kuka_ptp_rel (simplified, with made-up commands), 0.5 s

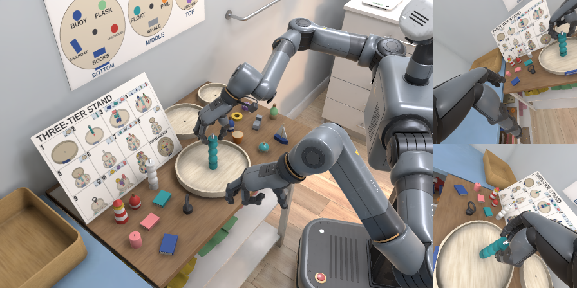R joints 91 33 -77 96 64 -66 61, 599 122 150, -1 -1 -100, 89 45 -1, 32, tips 17 22 123, 26 70 124, 6 71 125, -13 41 60. L joints -8 73 47 129 82 -97 24, 422 435 265, 0 0 -100, -100 0 0, 96, tips 17 13 122, 29 -106 123, 6 -107 125, -13 -40 67. Torso joints 543. Base. Camera 392 1018 970, 16 -72 -68, -98 -21 0

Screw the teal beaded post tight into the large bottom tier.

R: PTP_REL {A1 -3.89, A2 -3.32, A3 11.64, A4 -16.08, A5 34.86, A6 1.75, A7 -74.20}
R: GRIP(23.4)
R: SET_thumb({thumb_x 0.1, thumb_y 3.2, thumb_z 0.6})
R: SET_index({index_x 0.1, index_y -2.9, index_z 1.0})
R: SET_middle({middle_x 0.0, middle_y -5.1, middle_z 0.0})
R: SET_ring({ring_x 0.1, ring_y -0.1, ring_z 6.2})
L: PTP_REL {A1 0.15, A2 0.17, A3 0.09, A4 -0.09, A5 0.18, A6 -0.14, A7 0.07}
SET_torso({t1 -1.4})
